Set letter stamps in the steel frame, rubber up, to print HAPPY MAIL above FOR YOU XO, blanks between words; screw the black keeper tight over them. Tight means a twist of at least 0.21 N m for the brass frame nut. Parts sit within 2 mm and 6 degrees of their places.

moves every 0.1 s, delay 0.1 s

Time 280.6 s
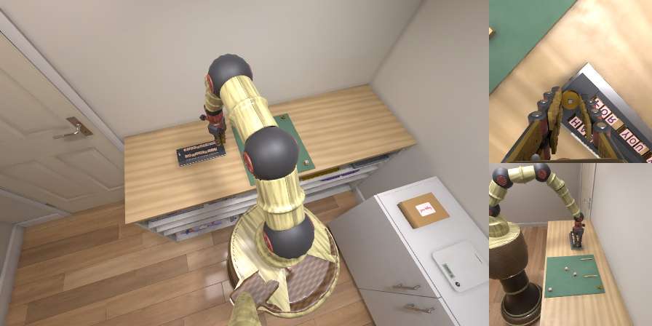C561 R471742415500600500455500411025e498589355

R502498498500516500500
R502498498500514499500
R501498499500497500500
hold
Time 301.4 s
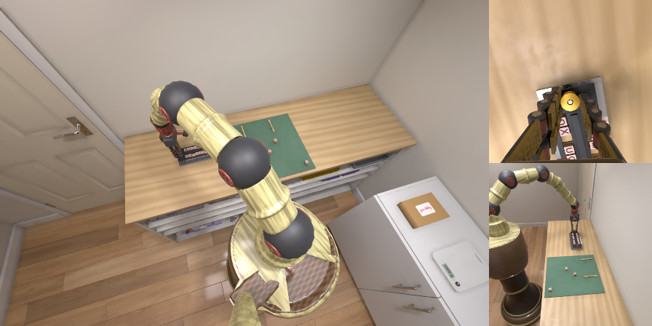C561 R415742398499600501499499600026e468598343

R501498500500560500500
R501498500500560501500
R501498500501561501500
R501498500501561501500
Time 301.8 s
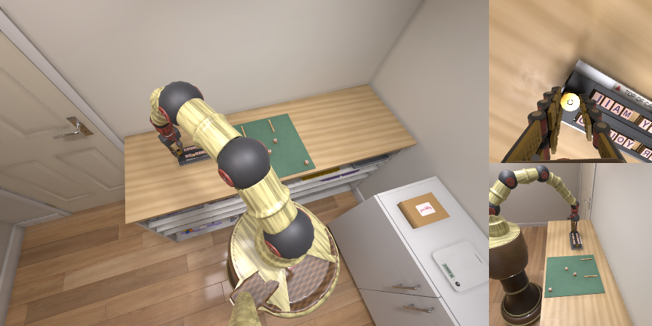C561 R415742398500600501574500568026e468598343

R501498500500560500500
R501498500500560501500
R501498500500560501500
R502498500501560500500
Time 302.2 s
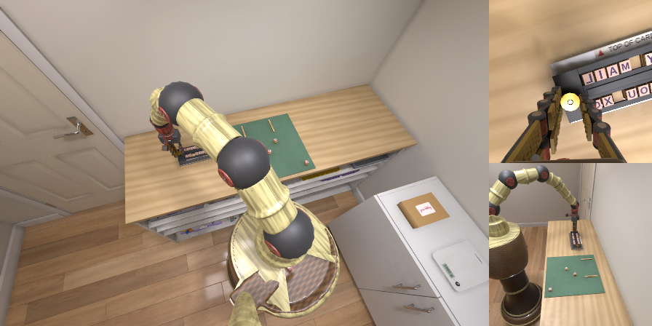C561 R415742398500600501600500491026e468598343

R502498500500560500500
R502498500501560500500
R502498500501560501500
R502498500501560500500
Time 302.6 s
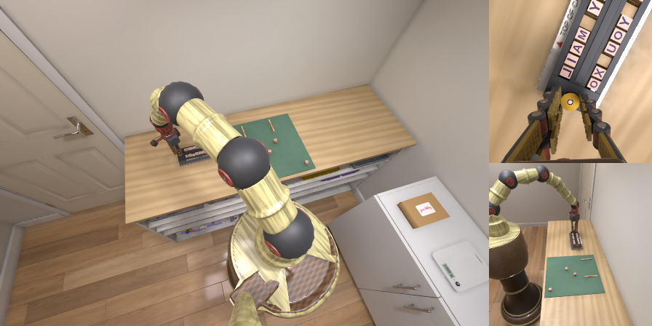C561 R415742398500600500560500420026e468598343

R502498500500560500500
R502498500500560500500
R502498500501548500508
R502498499501526500500
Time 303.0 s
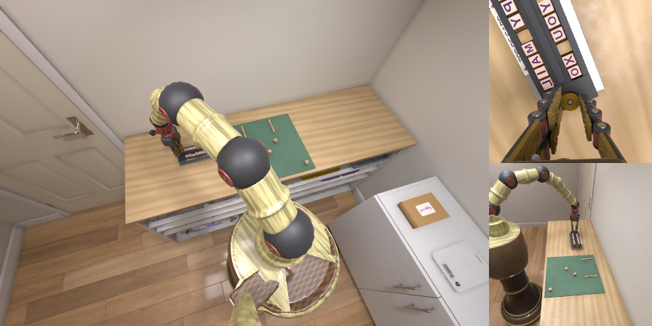C561 R415742398500600500482500402026e468599344

hold
hold
hold
hold
